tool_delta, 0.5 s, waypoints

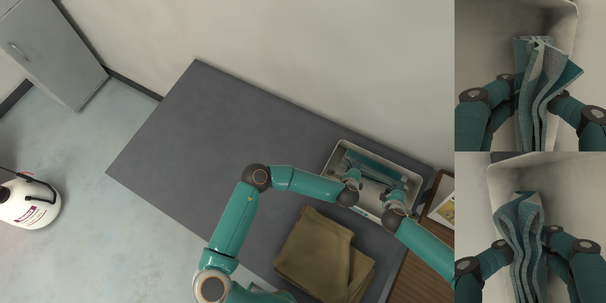R 503 1095 288, 40 70 60, -38 72 -58, 5, tips 0 -16 147, 12 6 147, -12 6 147. L 374 1096 368, 38 70 61, 37 -71 59, 6, tips 0 16 147, 12 -7 147, -12 -7 147. Base. Camera 1170, -9 92 39, 99 10 0

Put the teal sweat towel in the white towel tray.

R501521497493499500495t500518493i500488495m500488494 L500479497507500500494t500483492i500513494m500513494 B500500500
